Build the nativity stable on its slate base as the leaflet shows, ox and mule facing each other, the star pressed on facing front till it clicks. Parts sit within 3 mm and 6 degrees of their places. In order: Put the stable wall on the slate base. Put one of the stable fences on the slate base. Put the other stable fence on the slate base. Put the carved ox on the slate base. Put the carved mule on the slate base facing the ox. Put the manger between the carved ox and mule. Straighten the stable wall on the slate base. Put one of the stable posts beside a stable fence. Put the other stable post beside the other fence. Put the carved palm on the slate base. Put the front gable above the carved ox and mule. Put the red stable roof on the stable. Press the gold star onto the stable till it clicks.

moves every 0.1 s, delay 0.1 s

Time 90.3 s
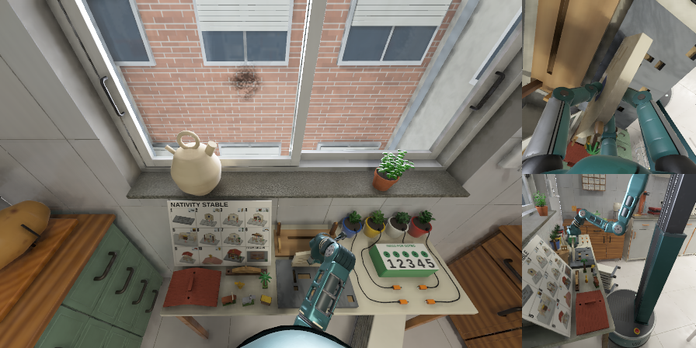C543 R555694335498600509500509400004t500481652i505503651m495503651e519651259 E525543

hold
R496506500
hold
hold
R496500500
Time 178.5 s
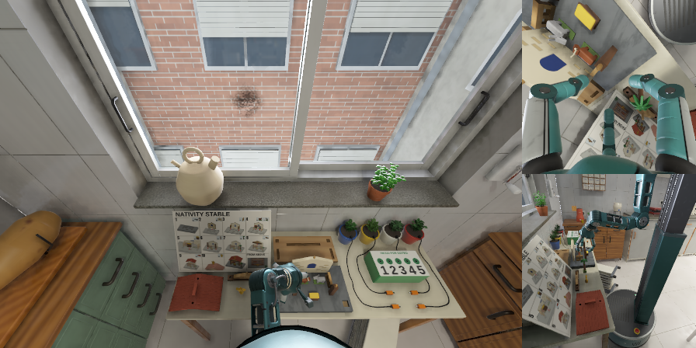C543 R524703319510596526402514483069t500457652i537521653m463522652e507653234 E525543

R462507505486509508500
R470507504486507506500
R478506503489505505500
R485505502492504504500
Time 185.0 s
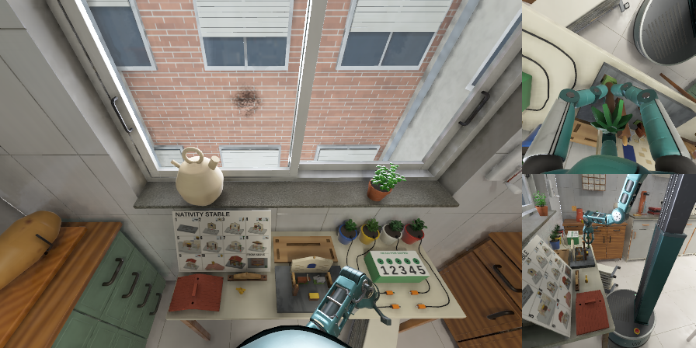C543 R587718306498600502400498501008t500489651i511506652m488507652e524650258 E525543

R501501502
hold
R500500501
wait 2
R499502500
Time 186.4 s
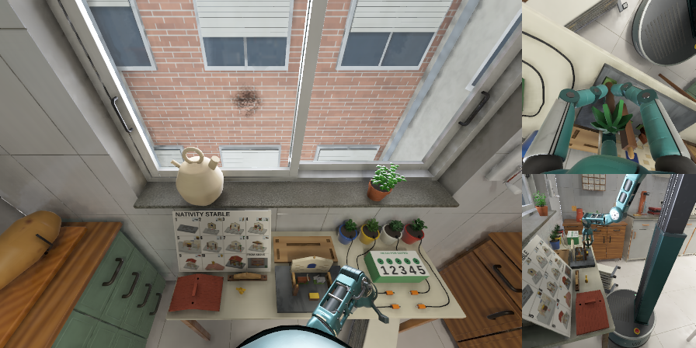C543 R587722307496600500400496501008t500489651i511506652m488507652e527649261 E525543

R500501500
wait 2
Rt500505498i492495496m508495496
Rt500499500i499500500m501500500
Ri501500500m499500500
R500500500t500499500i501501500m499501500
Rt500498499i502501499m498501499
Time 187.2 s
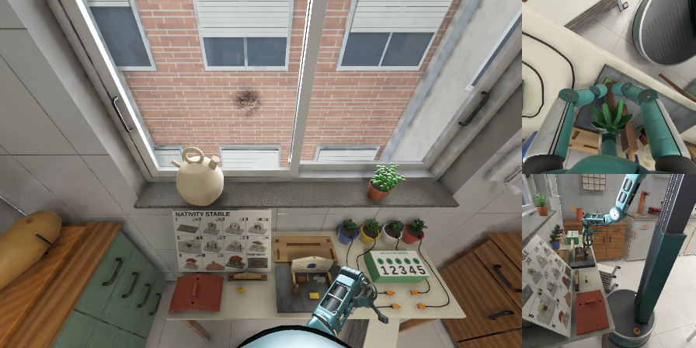C543 R587723307497600501400497501011t500487652i512507653m487507652e527648261 E525543

R501498500501500499500t500497500m498501500
R503492500504497495500t500491500i508504500m493504500
R504484499506495491500t500486501i512507501m488507501
R500478498505495492500t500482501i516509501m485509501
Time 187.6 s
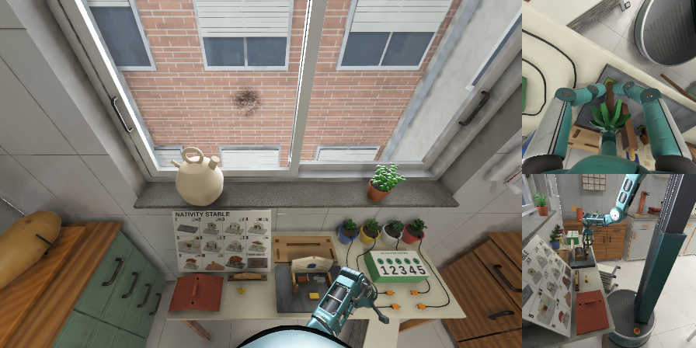C543 R588722307499600503400499499018t500483652i515508652m484509652e525649259 E525543

R495474497504497494500m489507500
R493472498504499496500t500492500
R490472498503501496500
R484468499505502495500
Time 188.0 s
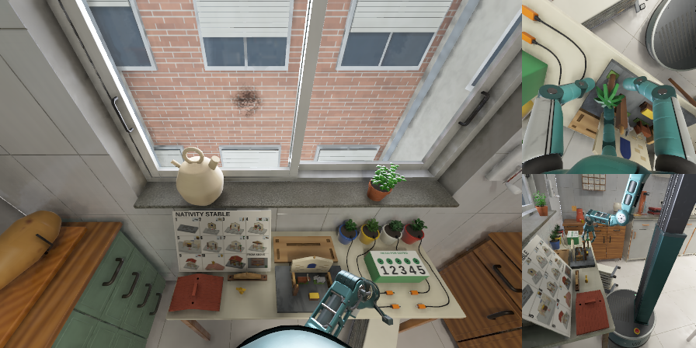C543 R587711306509599510401509495052t500466653i529517653m470517652e518652253 E525543

R475465499507503493500
R461472500510506494500
R450484503512510496500
R445497505511511499500
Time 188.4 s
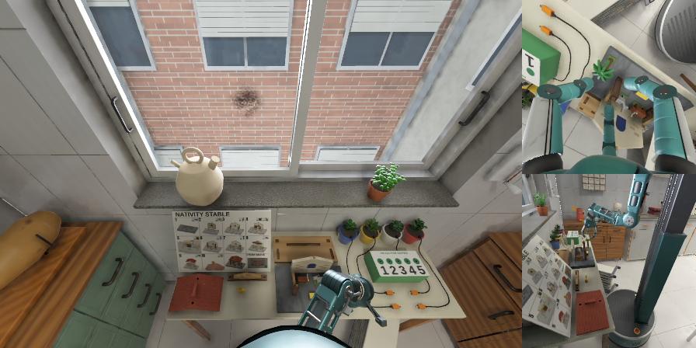C543 R577698306518596519402519502054t500465652i530518653m470518652e508653243 E525543

R444506507509511503500
R445510508507511507500
R445510508506510509500
R444510509505510510500
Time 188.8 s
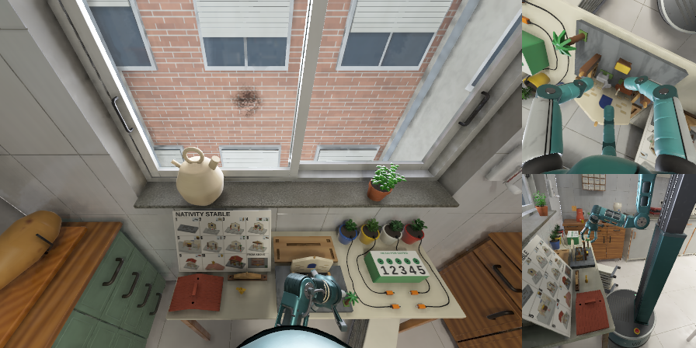C543 R554698309521593529403515520054t500465652i530518653m470518652e504653233 E525543

R443510509504509511500
R445510511503508511500
R446510514502507511500
R447512518501505510500
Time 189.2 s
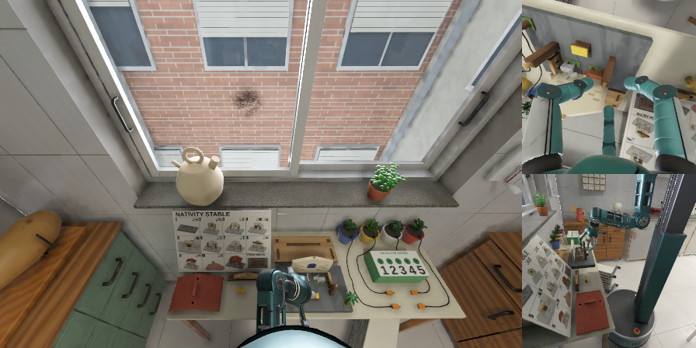C543 R530702312512593534406500533054t500465652i530518653m470518652e507653233 E525543

R448514521500504510500
R449515523497504509500
R450516524494503507500
R454516523491503505500
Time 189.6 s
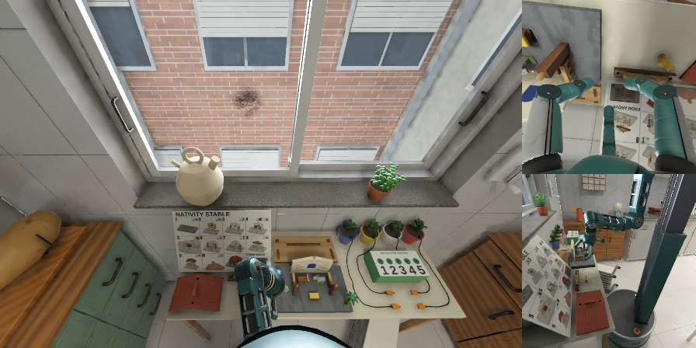C543 R508707320503594533409489540054t500465652i530518653m470518652e506653245 E525543

R460516521488503503500
R469515517488503502500
R478513511490502501500
R486509507493502501500
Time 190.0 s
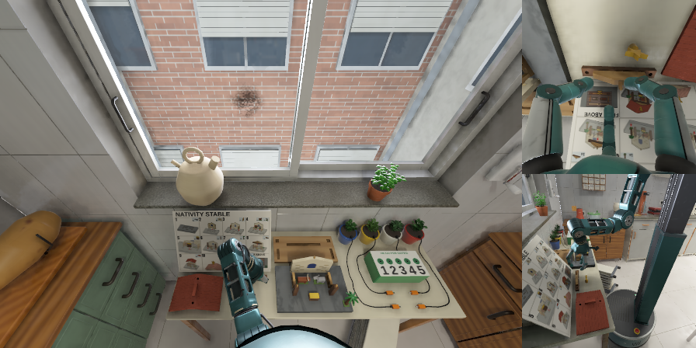C543 R491714328500598518412492546054t500465652i530518653m469518652e498649264 E525543

R491506504496502500500
R495504502498501500500
R497502501
hold
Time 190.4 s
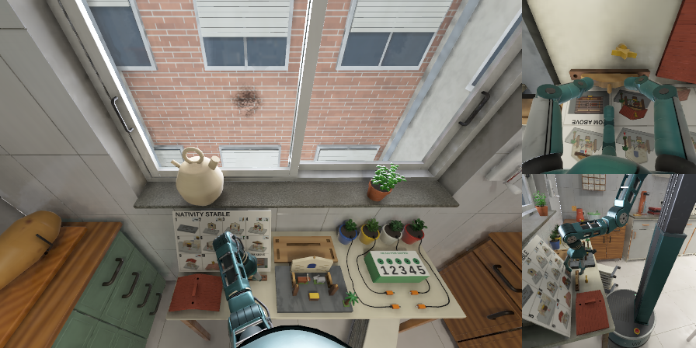C543 R486717330501599511413495549054t500465652i530518653m469518652e494646272 E525543

R500500500
R501500500499500500500
hold
R500500500
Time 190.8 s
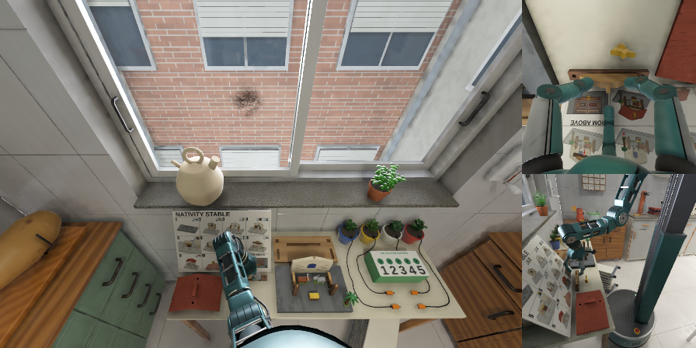C543 R486717331500599511413495549054t500465652i530518653m469518652e494646273 E525543

R500502499t500502500i497498499m502499500
R500510499t500505500i495497499m504498500
R501518499i495497500
R501523499t500504500i496498500m504498500
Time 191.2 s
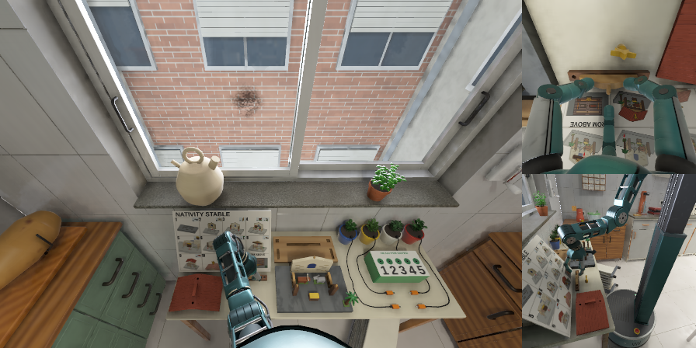C543 R486719331500599510413495549050t500467652i528516652m471517652e494646274 E525543

R500522499t500504500i496498500m504498500
R500517500t500504500i496498500m504498500
R500511500t500504500i496498500m504498500
Rt500504500i496498500m504498500
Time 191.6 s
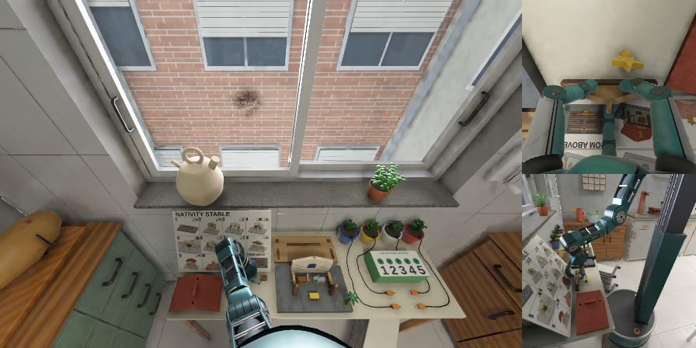C543 R486728330500599510413495549039t500472652i523514652m475514652e493644276 E525543

Rt500504500i496498500m504498500
Rt500504500i496498500m504498500
R500500500t500504500i496498500m504498500
Rt500504500i496498500m504498500
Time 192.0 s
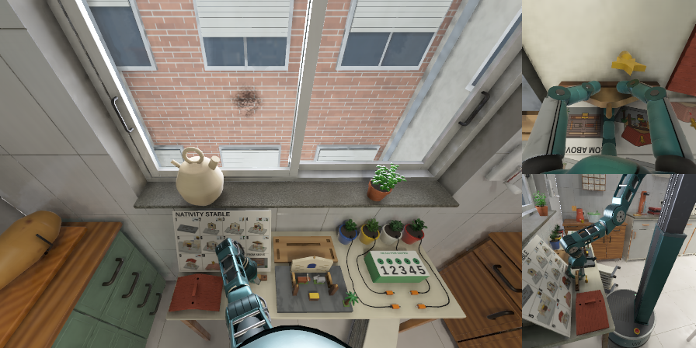C543 R486729330500599510413495549029t500477652i519511652m480512652e493644277 E525543

Rt500504500i496498500m504498500
Rt500504500i496498500m504497500
Rt500504500i496497500m501500500
Rt500504500i495497500
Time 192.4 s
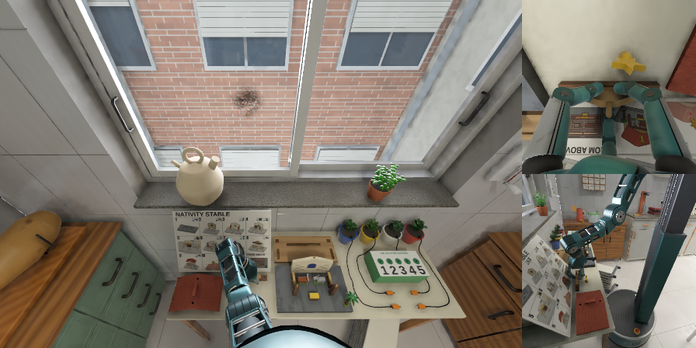C543 R486729330500599510413495549021t500482652i515509653m483510653e493644277 E525543

Rt500505500m500500499
Rt500505500i494497499
Rt500505500i498499499
Rt500505500
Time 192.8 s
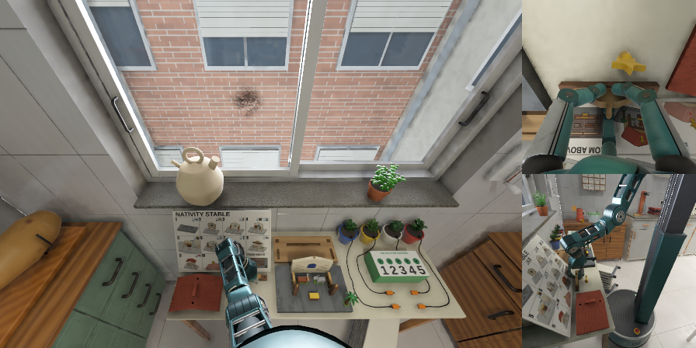C543 R486729330500599510413495549016t500487653i511507653m481511653e493644277 E525543

Rt500506500
Rt500506500
Rt500505497i494497497m507496497
Rt500514491i482490489m521488489
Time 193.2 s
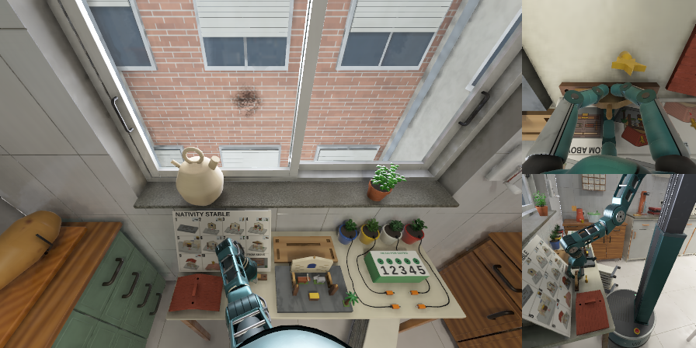C543 R486729330500599510413495549013t500491654i511506652m480512653e493644277 E525543

R500499500t500523483i472484478m532482478
R500493500t500525482i472484476m535480474
R500487500i472484476
R500486500m534480475
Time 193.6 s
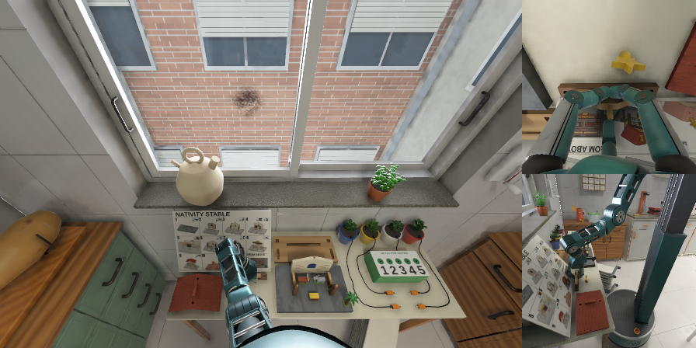C543 R486728330500599510413495549006t500494651i506503650m481511652e493644276 E525543

R500490499
R500495499
R500498500
hold
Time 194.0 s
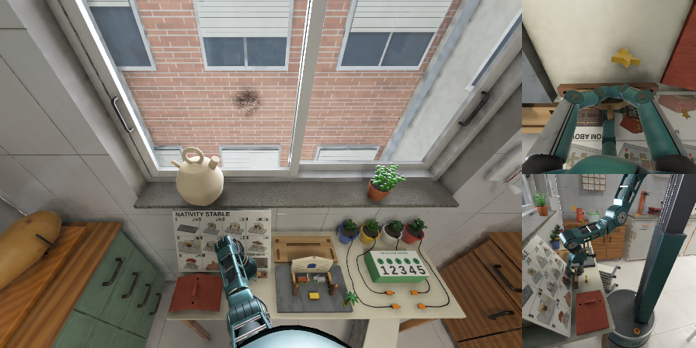C543 R486724330500599510413495549006t500494651i506503650m481511652e494645274 E525543

hold
R509493497505499501500
R519485493511497501500
R530477488514497500500
R537471486514497500500
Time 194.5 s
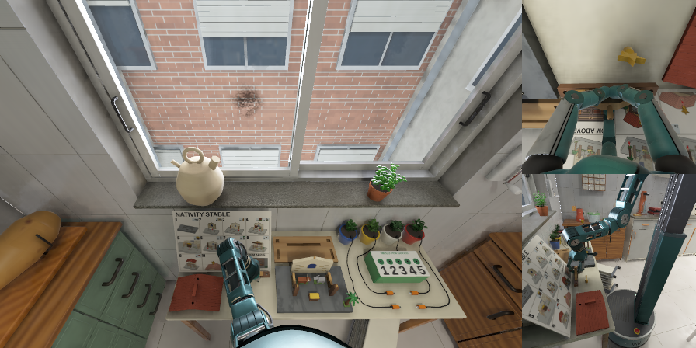C543 R490721329499598517412491547006t500494651i506503650m481511652e498649266 E525543

R542468484511498498500
R543468486508500496500
R545470487504501496500
R546473488501501495500
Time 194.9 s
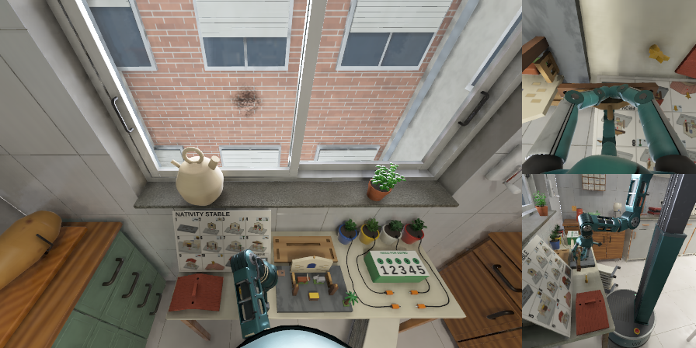C543 R506708324501594533411486542006t500494651i506503650m481511652e505653248 E525543

R548476489499501495500
R549478489497502496500
R551481490494502498500
R551486490492502501500
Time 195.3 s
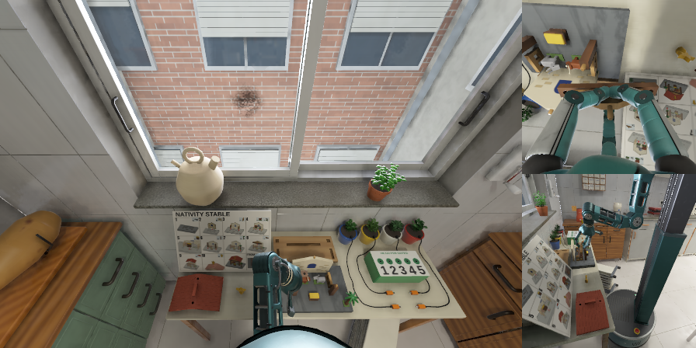C543 R527697319506594532411491544006t500494651i506503650m481511652e507653243 E525543

R548494492489502503500
R543501493488501505500
R533506495489501505500
R525507497491501504500
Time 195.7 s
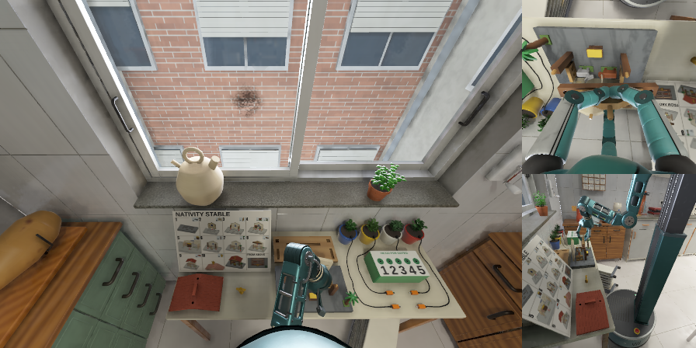C543 R547694315502598518412493547006t500494651i506503650m481511652e510652252 E525543

R516506498493501503500
R510505499495501502500
R505503500
R503501500499500500500
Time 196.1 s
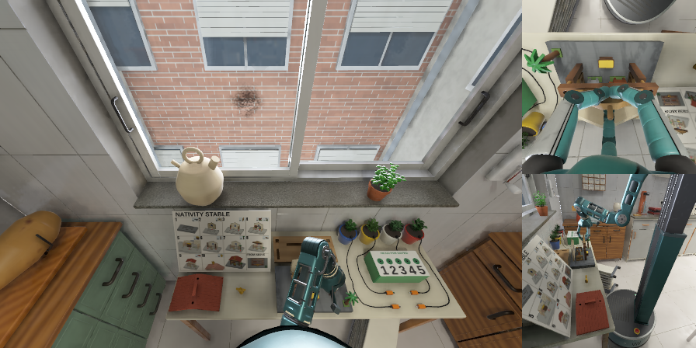C543 R554697313497600508413493549006t500494651i506503650m481511652e514651258 E525543

hold
hold
hold
R500502500
R500504500499500500500
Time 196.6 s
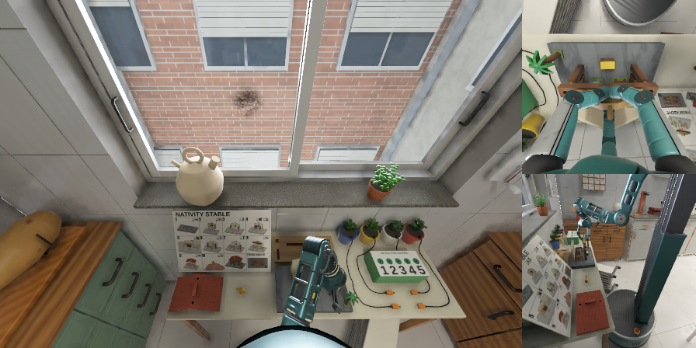C543 R555697313496600507413494549006t500494651i506503650m481511652e515651259 E525543

R500505500
R500505500
R500506500
R500507500
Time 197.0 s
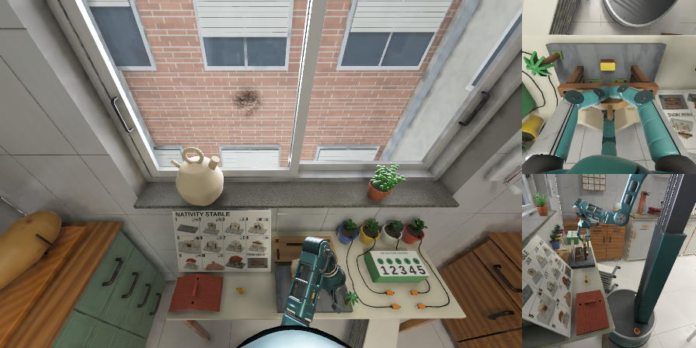C543 R555699313496600506413494549006t500494651i506503650m481511652e515651259 E525543

R500507500
R500506500
hold
hold
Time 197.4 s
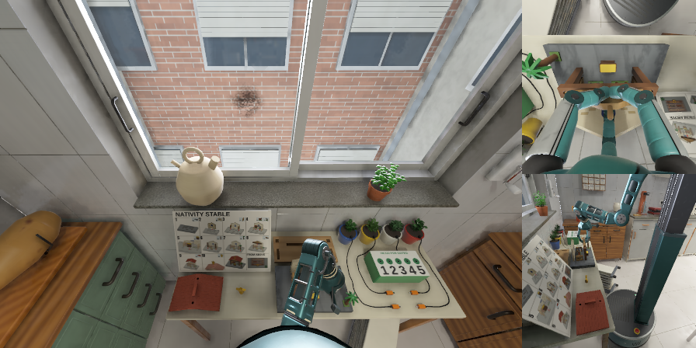C543 R555702313497600506413494549006t500494651i506503650m481511652e515651259 E525543

Rt500522484i474485477m533481476
Rt500510492i485492488m523487486
R500501499t500485500i511506500m500500497
Rt500465502i529517503m483510500
Rt500465503i533519504m480511501
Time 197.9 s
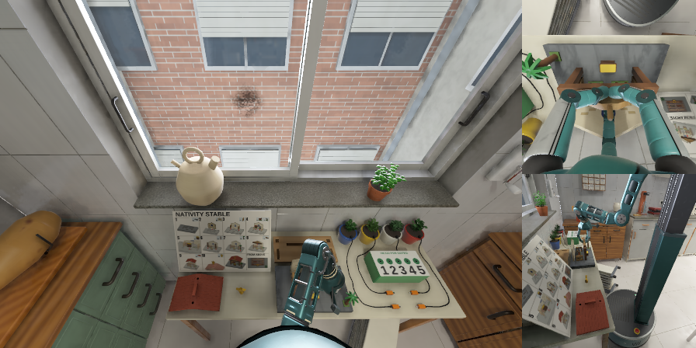C543 R555702313496600506413494549013t500488650i509505649m481511651e515651259 E525543

R498499500t500474501i527516502m481511501
R488499499503500498500t500491500i511507500m492505501
R477500498507500496500m498501500
R468500496510499495500i499499500
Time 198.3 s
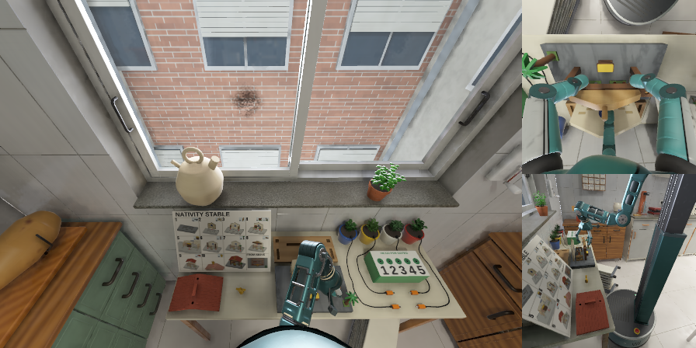C543 R552702313498600509413494549071t500456652i538522652m462522652e513651257 E525543

R463500495511498494500t500501500
R457501496511497495500
R452503497511496496500
R448504499509494499500
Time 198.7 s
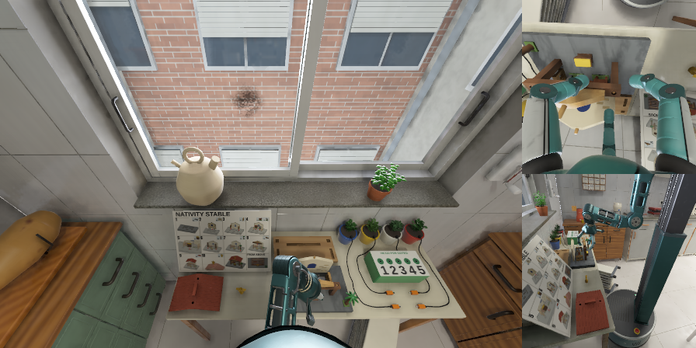C543 R536702312506597524411494545070t500457653i537522652m462522652e507653243 E525543

R447505501507493501500
R446507503504492503500
R445508505502491504500
R445509506501490504500
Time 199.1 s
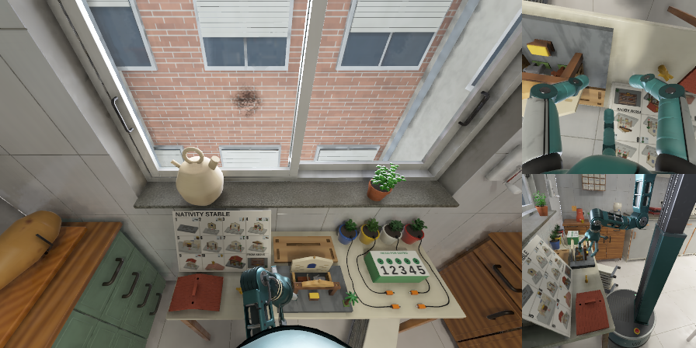C543 R513704312503594534407490535070t500457653i537522652m462522652e508653234 E525543

R445509506501490504500
R445509505500490505500
R445509505500489505500
R445509506499489504500
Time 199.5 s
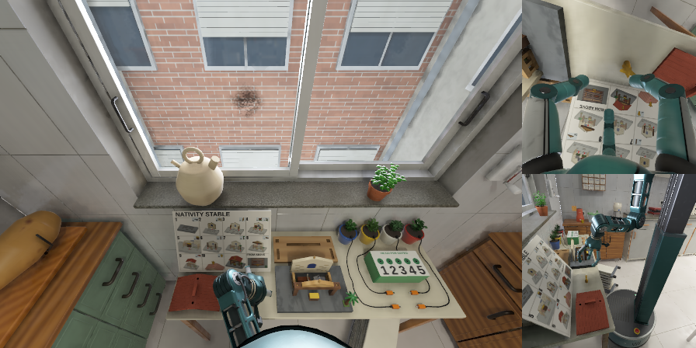C543 R489708314493594535403485521070t500457653i537522652m462522652e508653239 E525543

R445509506499490504500
R445508505498490503500
R445508504497490501500
R445508504495491499500
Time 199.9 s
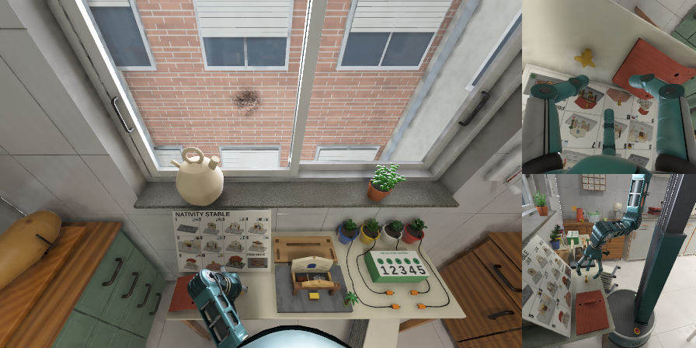C543 R466712316485594531402482506070t500457653i537522652m462522652e502653248 E525543

R446508504494493498500
R450507504492494496500
R455507503490496494500
R464505501490498494500
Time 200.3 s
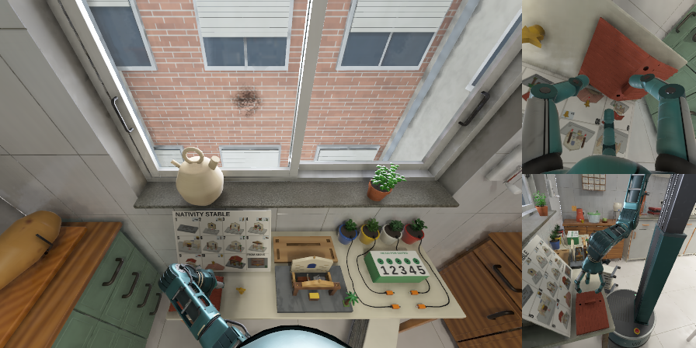C543 R444715317487597521401487498070t500457653i537522652m462522652e485648260 E525543

R474504500492499495500
R483504499494500496500
R490503499496500497500
R495502499
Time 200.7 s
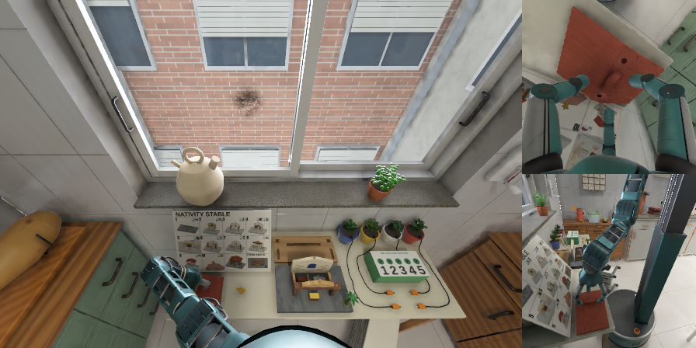C543 R434717317495599510400495498070t500457653i537522652m462522652e469638271 E525543

R497501500
R499500500
hold
hold
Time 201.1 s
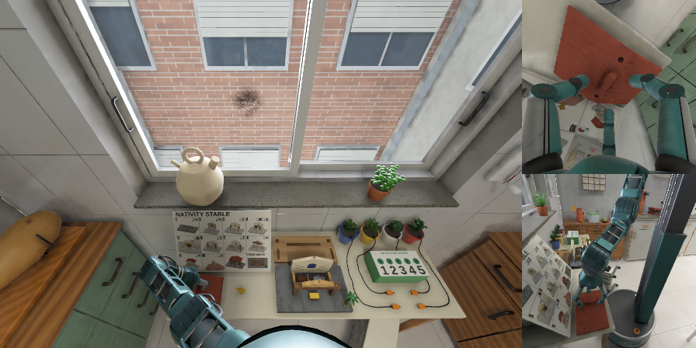C543 R432718317495599509400495498070t500457653i537522652m462522652e466636273 E525543

hold
R500508500499501499500t500506500i495497500m505497500
R500516499t500511500i490494500m510494500
R500514500500500500500t500512500i490494500m510494500
R500509500t500512500i490494500m510494500
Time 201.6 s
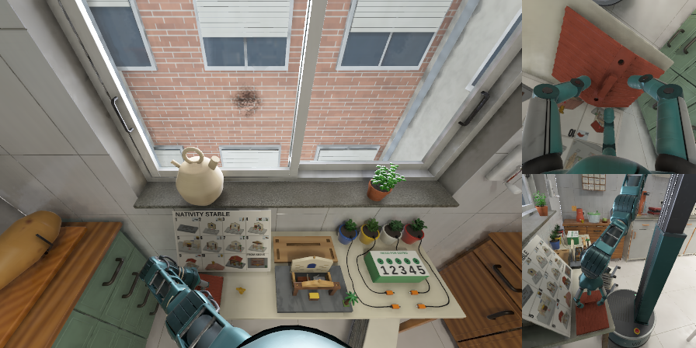C543 R432721317496600508400496499060t500462653i533519652m466520652e463633276 E525543

R501504500t500512500i490494500m510494500
Rt500512500i490494500m510494500
Rt500506500i489494500m511494500
R501501500t500501500i495497500m505497500
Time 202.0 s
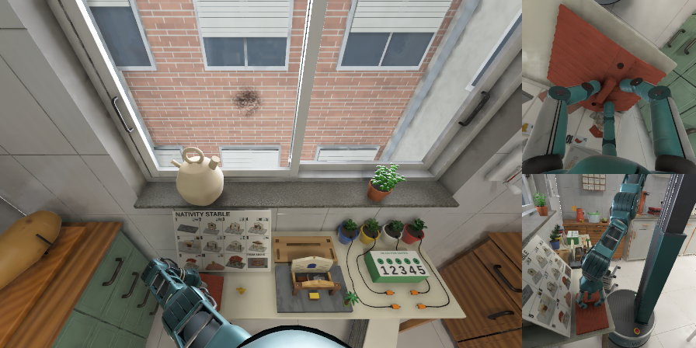C543 R432723317495600509400496499033t500477653i523513653m478513653e462632277 E525543

Ri494497499m505497500
Rt500508497i492495496m506497497
Rt500518492i480489489m517490489
Rt500526487i472484481m525485481
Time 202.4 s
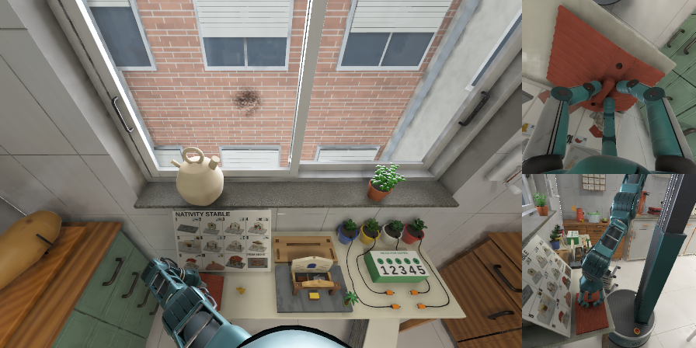C543 R432723317495600508400495499023t500478653i518510653m486508652e462632277 E525543

hold
Ri482489487m519489486
Rt500523489i486492491m515491490
Rt500522489i488492492m513492491
